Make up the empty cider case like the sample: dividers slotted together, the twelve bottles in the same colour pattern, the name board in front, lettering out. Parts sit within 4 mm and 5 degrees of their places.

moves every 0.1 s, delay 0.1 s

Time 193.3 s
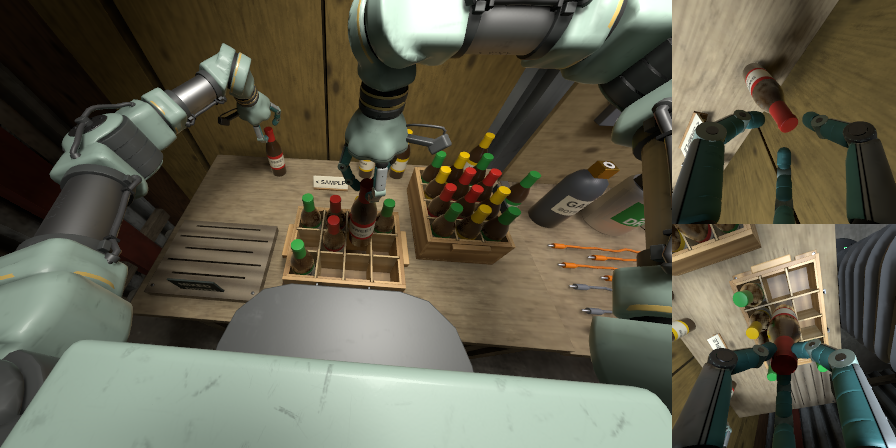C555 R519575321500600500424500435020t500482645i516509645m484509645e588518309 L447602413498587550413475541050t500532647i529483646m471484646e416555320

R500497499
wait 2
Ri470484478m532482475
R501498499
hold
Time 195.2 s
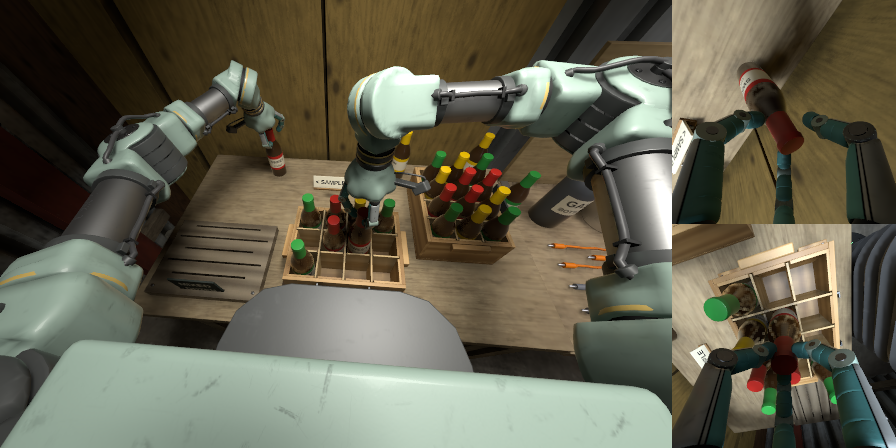C555 R519598321499600500424499435020t500482645i516509645m484509645e589536313 L447611419499587550412475541050t500532647i529483646m471484646e423559322

R500517498
R500510498
R500504498
R501502499
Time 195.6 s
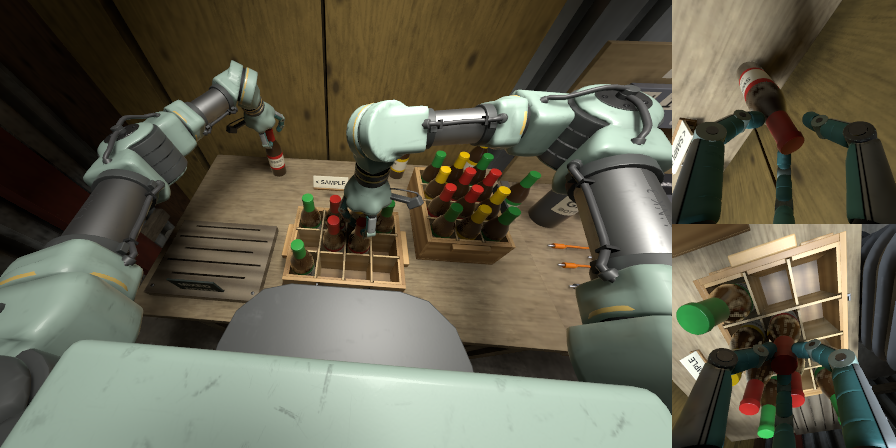C555 R519606321499600500424499435020t500482645i516509645m484509645e589542313 L447611418499587550412475541050t500532647i529483646m471484646e423559322

hold
Ri470485478m532482474
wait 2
R500506499t500512494i483492491m518490489 Lt500492500i493504500m507504500
R500510499t500499500i499500500m500500501 Lt500488500i490506500m510505500
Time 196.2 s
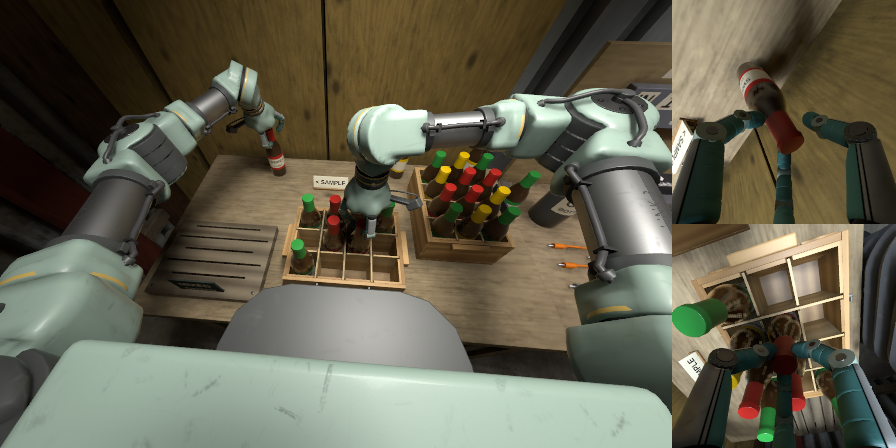C555 R519607321499600500424499435020t500482645i516509645m484509645e589543313 L447611419499587550412475541050t500532647i529483646m471484646e423559322

R500505498t500498500i501501500m499501500 Lt500488500i490506500m510505500
R501497499t500497500i502501500m498501500 Lt500495500m508505500
R501480499t500497500i502501500m497501500 Lt500500499i500500499m504502500
R501466500t500492500i506504500m492504500e501479498 Lt500498499i499501499m500501500
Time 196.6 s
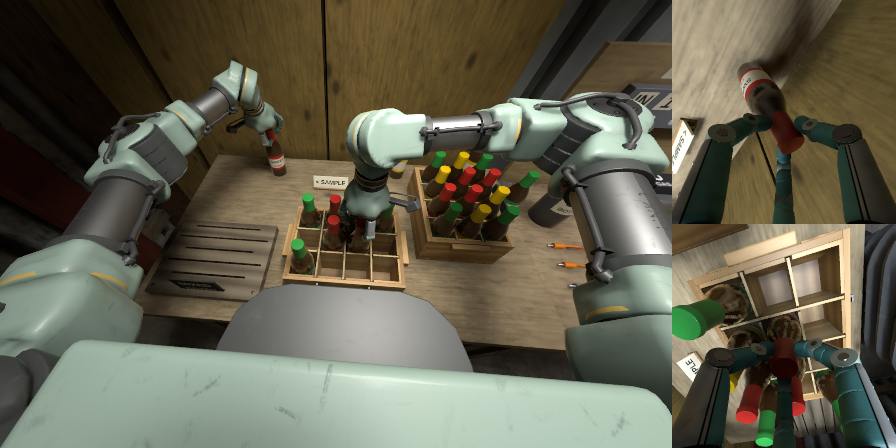C555 R519608321499600500424499435025t500479645i518511646m482511646e589544314 L447611419499587550412475541029t500522647i520488647m481489646e423560322

R504459505502500500500t500489501i511506501m490505501 Lt500486494i485509493m513507493
R509462513504501500500i511506500m492505500 Lt500475488i472517483m525515483
R517474529506502500500i506503501 Lt500473485i468519478m529517478
R525487544509503500500i501501500 Lt500478489i473516483m523514484
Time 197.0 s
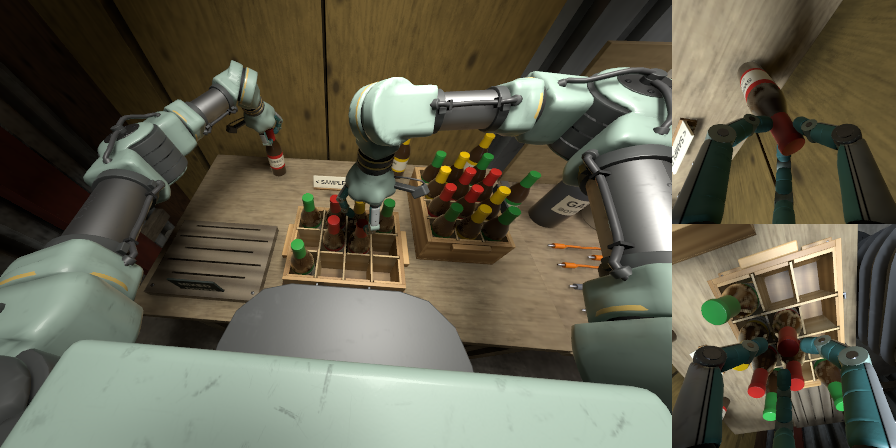C555 R520598322499600502424500435045t500469646i527516646m474515646e590536313 L447611418499587550412476541025t500520646i519488646m484490646e423559322

R530497555511504500500t500499500 Lt500479489
R532503560512505500500 L502496499
R533505561513505500500 L501483496
R533507560513505500500 L501467492500500500500
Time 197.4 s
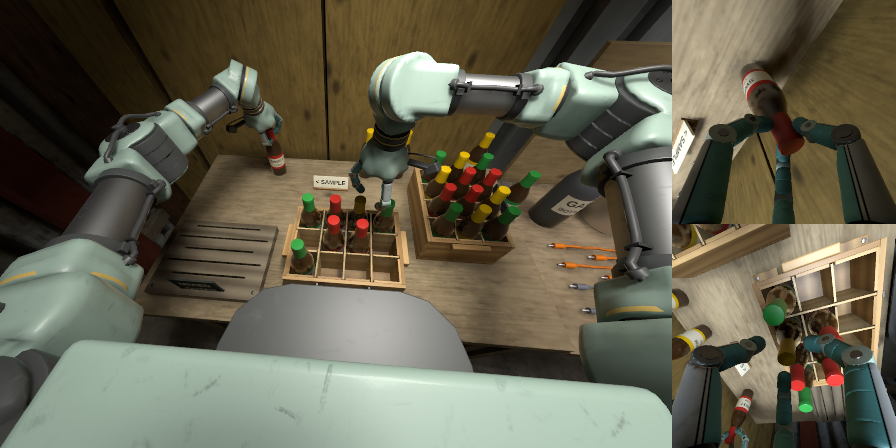C555 R528595338499599512422507438049t500468646i529517646m472516646e595537310 L447611418499587549412476542024t500520646i519489646m484490645e424559322

R533507560513504500500 L500447488498500500500t500476487i470517480m525517482
R533507559513504500500 L500434483496500500500t500474484i471517479m527520478
R533506559514504501500 L501426480494500500500t500471482i469519476m530521475
R533507559514504501500 L501424479494500500500
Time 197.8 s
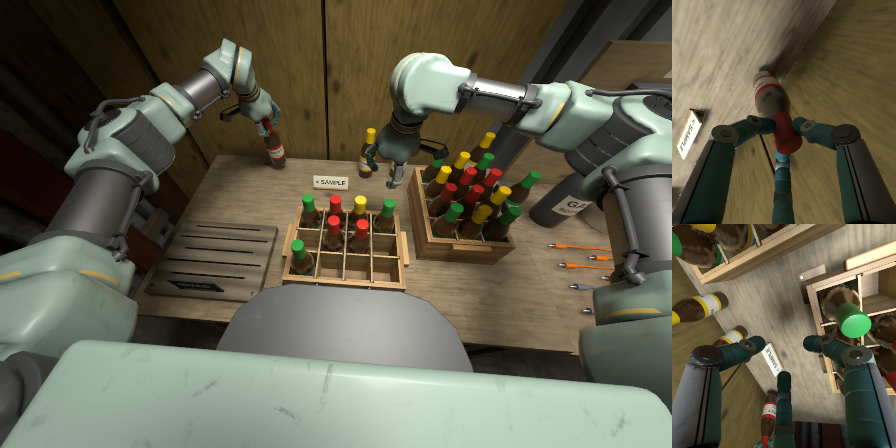C555 R538597358500597525419514444049t500467646i529517646m472517646e600543308 L447600415499588547412477542022t500519646i516490645m485489645e421552321

R533507560514504501500 L502424479494500500500
R533506560513505501500 L503426477494500500500m529522475
R532506560513505501500 L507429473494500500500
R531505560514504501500 L511433466494500500500
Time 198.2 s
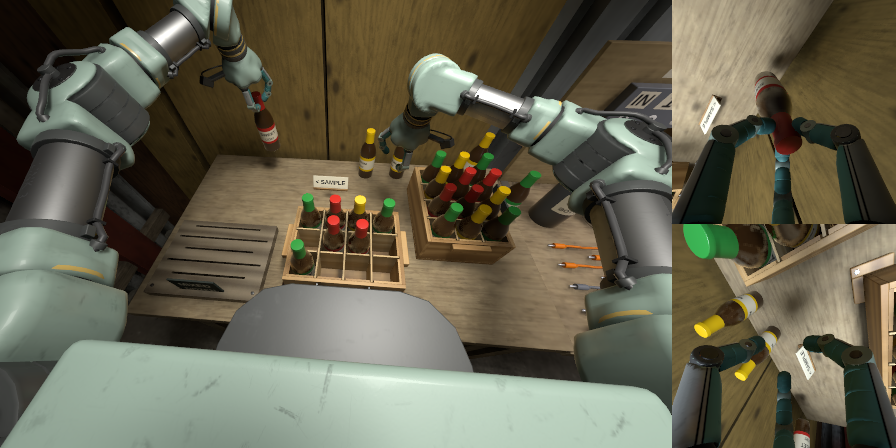C555 R548600378500593538416521450049t500467646i529517646m472517646e600551308 L447577410499591541412480543021t500519646i516490645m485490645e420537321

R531505559514504501500 L519442458494500500500
R530504557513503502500 L525451451495500500500
R526504549512503502500 L532464444
R521503539510503501500 L536475441498500500500
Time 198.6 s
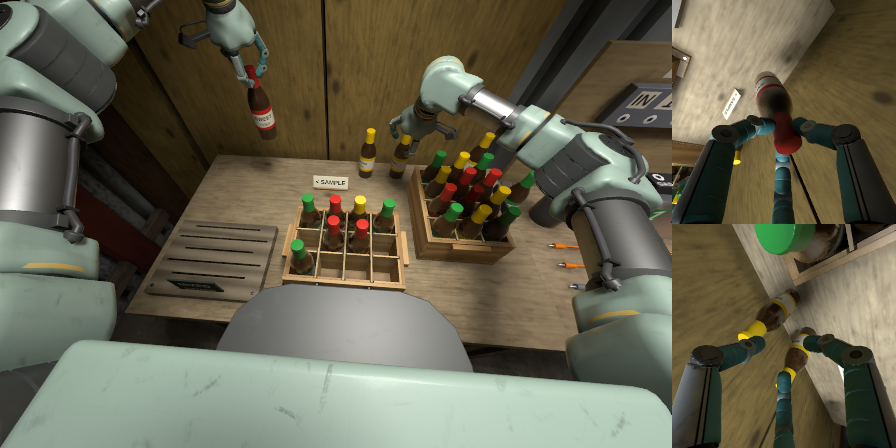C555 R558602398501587550414526457049t500467646i529517646m472517646e597556309 L452558398499594535412482545021t500519646i516490645m485490645e420524318

R512502524 L539486438m528523475
L541493438
R501498503 L541496438
L542498438e504501502
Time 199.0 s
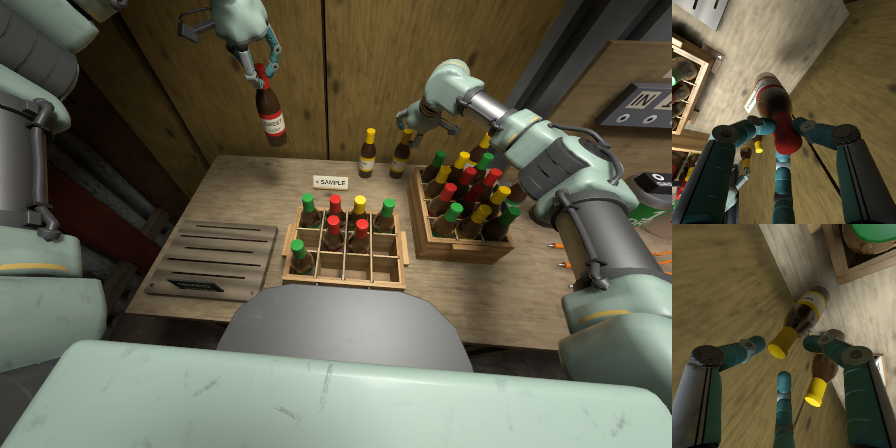C555 R564603409502582557412529461049t500467646i529517646m472517646e593559311 L464552380499594534412483545021t500519646i516490645m485490645e415519314

L543498438
L543498438
L543498438
L542498438
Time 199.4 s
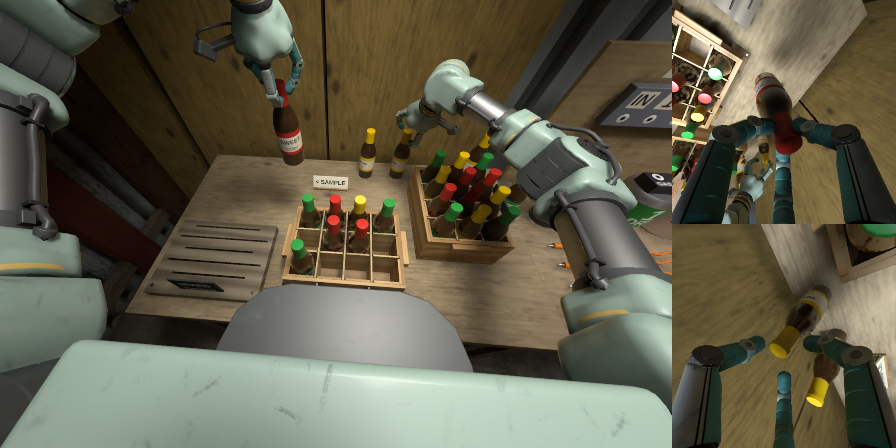C555 R564603409502582557412529462049t500467646i529517646m472517646e593559311 L477552361499594534412483545021t500519646i516490645m485490645e416518315

L542498438i470519477m528524475
L542498438
L542497438
L542497438
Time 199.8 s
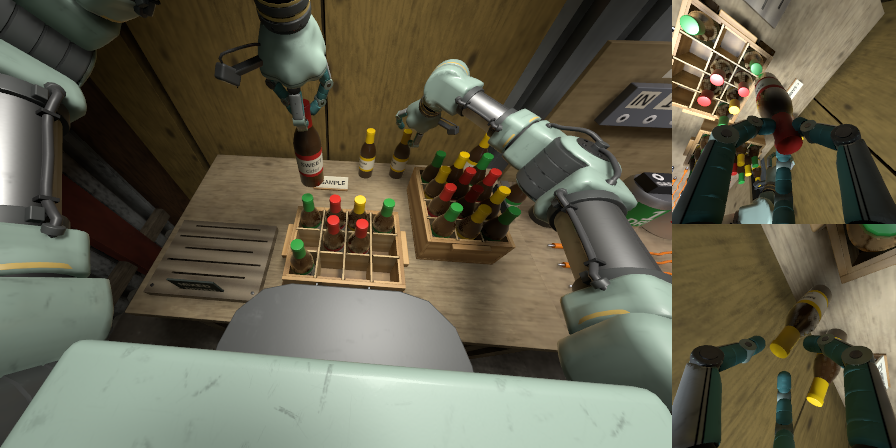C555 R564603409502582557412529462049t500467646i529517646m472517646e593559311 L491552342499594534412483545021t500519646i515490645m485491645e424516317

L542497438
L541499438
L540504440e553494503
L538511443e554500503
